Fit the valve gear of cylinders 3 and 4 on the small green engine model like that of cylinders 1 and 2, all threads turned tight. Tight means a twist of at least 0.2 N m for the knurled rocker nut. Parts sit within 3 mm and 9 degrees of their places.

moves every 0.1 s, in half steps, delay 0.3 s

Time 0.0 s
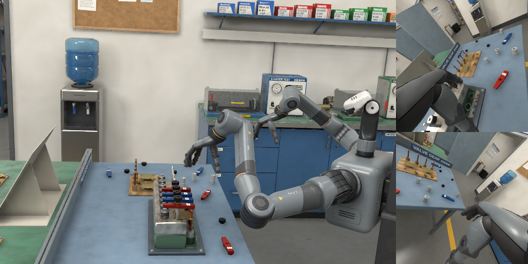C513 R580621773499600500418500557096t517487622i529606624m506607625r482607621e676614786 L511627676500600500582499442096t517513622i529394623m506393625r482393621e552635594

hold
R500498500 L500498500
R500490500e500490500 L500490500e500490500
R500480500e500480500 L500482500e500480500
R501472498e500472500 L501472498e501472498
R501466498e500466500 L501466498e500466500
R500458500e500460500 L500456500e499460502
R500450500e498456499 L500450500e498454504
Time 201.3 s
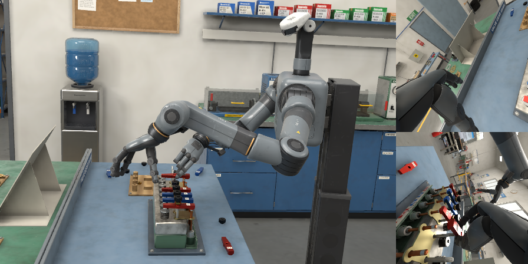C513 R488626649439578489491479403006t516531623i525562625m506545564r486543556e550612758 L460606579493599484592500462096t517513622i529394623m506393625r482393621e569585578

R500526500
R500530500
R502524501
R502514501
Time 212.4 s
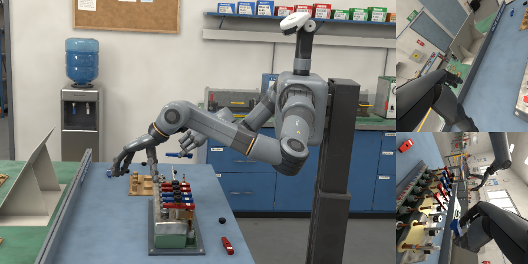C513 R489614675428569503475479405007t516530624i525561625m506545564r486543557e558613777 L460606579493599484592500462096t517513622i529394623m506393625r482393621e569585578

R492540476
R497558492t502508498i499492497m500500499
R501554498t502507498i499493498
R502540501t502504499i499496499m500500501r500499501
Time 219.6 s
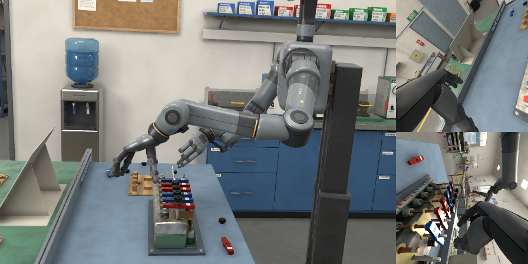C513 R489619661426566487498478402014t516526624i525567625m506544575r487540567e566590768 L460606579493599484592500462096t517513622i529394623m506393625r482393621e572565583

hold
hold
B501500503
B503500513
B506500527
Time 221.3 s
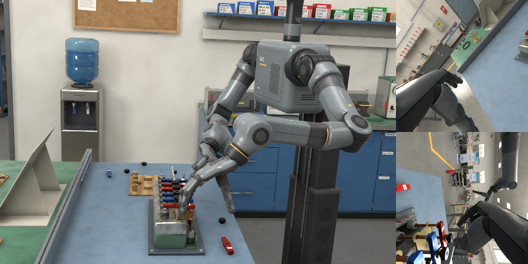C513 R503619608440566455541478412014t516526624i525567625m506544575r487540567e525590741 L514606522501599483600500507096t517513622i529394623m506393625r482393621e611565576

L497498505 B504500518
R498498504 L496498504
hold
L499498502
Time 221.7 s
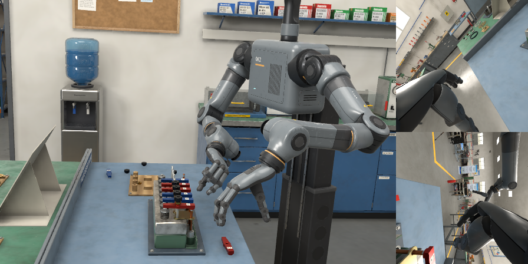C513 R511619596445566449552478417014t516526624i525567625m506544575r487540567e516590729 L532606512503599484598500519096t517513622i529394623m506393625r482393621e623565578

hold
hold
hold
R500490500
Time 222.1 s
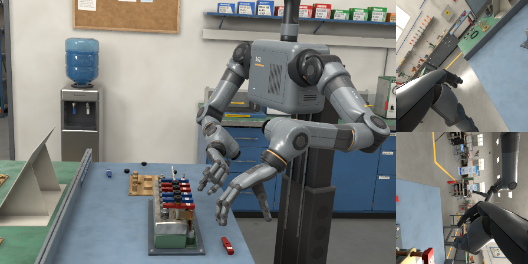C513 R511619596446566448552478417014t516526624i525567625m506544575r487540567e515590728 L532606512503599483598500520096t517513622i529394623m506393625r482393621e624565578

R500476500
R500458500
R501448503
R499454502
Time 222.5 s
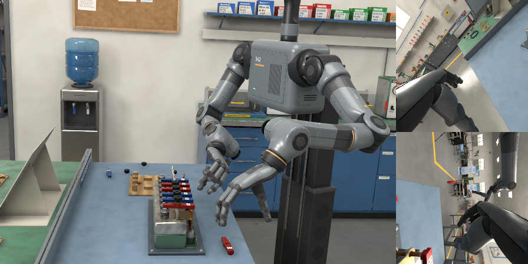C513 R511617596446566448552478418014t516526624i525567625m506544575r487540567e514589728 L532606512503599483598500520096t517513622i529394623m506393625r482393621e624565578

R500468500
R500484500
hold
R500500500
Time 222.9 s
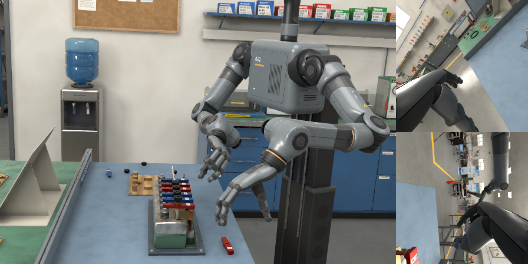C513 R511608596446566448552478418014t516526624i525567625m506544575r487540567e510586728 L532606512503599483598500520096t517513622i529394623m506393625r482393621e624565578

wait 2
R489502504501502498500
R465506512502506496500
R428514527501514494500
R387526546504522493500e479488541
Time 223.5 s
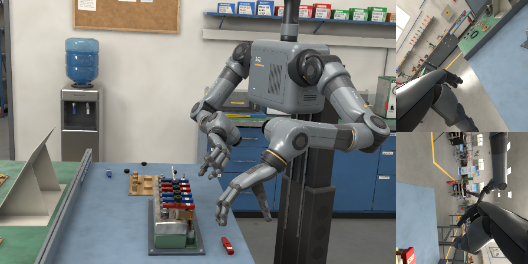C513 R511606596446566448552478417014t516526624i525567625m506544575r487540567e509586727 L532606512503599483598500520096t517513622i529394623m506393625r482393621e624565578

R348540571510532494500e471480553
R313544601512540495500e472474564
R289542631513548497500e475468577
R270528664512554499500e474460583
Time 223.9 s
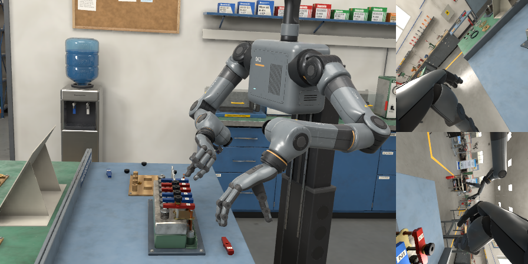C513 R496610602443569455543478412014t516526624i525567625m506544575r487540567e506584733 L532606512503599483598500520096t517513622i529394623m506393625r482393621e624565578

R265512697511558501500e478452589
R265500738513566502500e483442592
R272490782517576502500e490436591
R295470811516582504500e497430586
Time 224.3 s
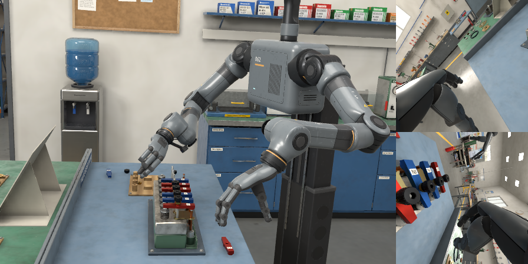C513 R451619631435574483510485402014t516526624i525567625m506544575r487540567e500577749 L532606512503599483598500520096t517513622i529394623m506393625r482393621e624565578

R325440826513584509500e503426582
R360408819508580515500e508424573
R400398803497582514500e512426562
R448434751476584504500e510442543
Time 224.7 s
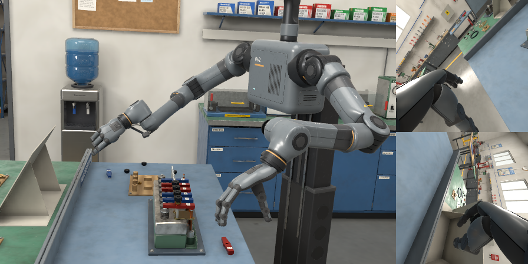C513 R403616692437573527457496410014t516526624i525567625m506544575r487540567e498563769 L532606512503599483598500520096t517513622i529394623m506393625r482393621e624565578

R489492674456578494500e511470523
R511528604451564491500e504492509
R513534563459550493500e501496503
R512528539471536495500e502500501
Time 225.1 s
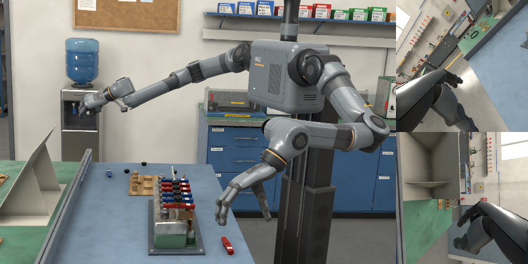C513 R382599757460572556413489452014t516526624i525567625m506544575r487540567e500547783 L532606512503599483598500519096t517513622i529394623m506393625r482393621e624565578

R509516522483522498500e502500501
hold
R504502502
hold
